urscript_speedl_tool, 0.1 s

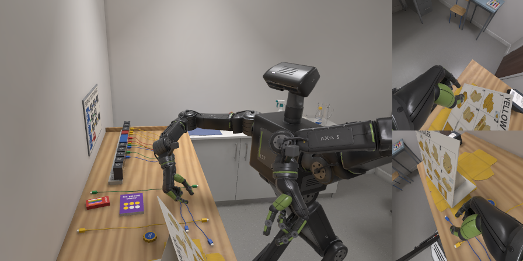R -14 612 915, 77 62 -13, -48 42 -77, 13, tips 15 27 124, 15 67 126, 7 44 74, -10 40 66, -21 39 60. L 195 451 526, -60 71 -37, -79 -44 43, 8, tips 14 -31 125, 16 -63 126, 7 -43 74, -10 -40 66, -22 -40 59. Base. Camera 781, 1 35 94, 100 -3 0

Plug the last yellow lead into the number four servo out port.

speedl(in_tool([0.006, 0.018, 0.013, 0.18, 0.01, 0.67]), a=5) # right
rq_move(219) # right
set_thumb([0.000, 0.000, 0.000]) # right
set_index([0.000, 0.000, 0.000]) # right
set_middle([0.000, 0.000, 0.000]) # right
set_ring([0.000, 0.000, 0.000]) # right
set_little([0.000, 0.000, 0.000]) # right
speedl(in_tool([0.000, 0.000, 0.000, 0.00, 0.00, 0.00]), a=5) # left
rq_move(234) # left
set_thumb([0.000, 0.000, 0.000]) # left
set_index([0.000, 0.000, 0.000]) # left
set_middle([0.000, 0.000, 0.000]) # left
set_ring([0.000, 0.000, 0.000]) # left
set_little([0.000, 0.000, 0.000]) # left
set_base([0.000, 0.000, 0.00])
